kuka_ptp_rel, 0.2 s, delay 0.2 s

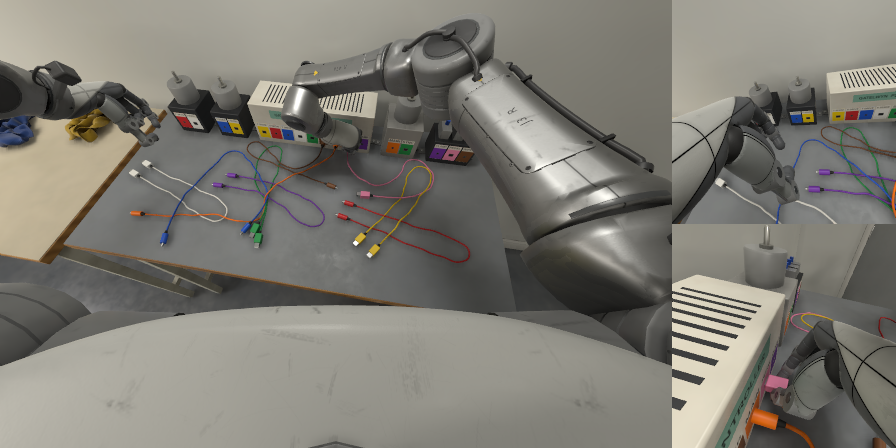R joints 91 13 -102 56 -105 97 -5, 682 -41 867, 42 -10 -90, -24 -97 0, 4, tips 16 35 133, 18 62 135, 7 49 68, -12 47 60. L joints 121 107 -132 115 -94 34 -126, 528 397 1048, 9 -33 -94, -96 -26 0, 13, tips 16 -30 122, 18 -72 123, 7 -47 80, -11 -43 71. Torso joints 711. Base. Head 0 62. Camera 118 4 1391, 47 0 -88, 0 -100 0

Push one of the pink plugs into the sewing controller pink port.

R: PTP_REL {A1 -0.28, A2 -0.20, A3 -0.10, A4 -0.62, A5 -0.13, A6 -0.28, A7 -0.34}
R: GRIP(0.0)
R: SET_thumb({thumb_x 5.1, thumb_y 0.5, thumb_z -0.7})
R: SET_index({index_x 0.5, index_y 1.3, index_z 2.0})
L: PTP_REL {A1 -0.08, A2 -0.24, A3 -0.04, A4 -0.15, A5 0.06, A6 -0.13, A7 0.05}
L: GRIP(13.8)
SET_base({forward -0.3, left 0.0, turn_left 0.01})
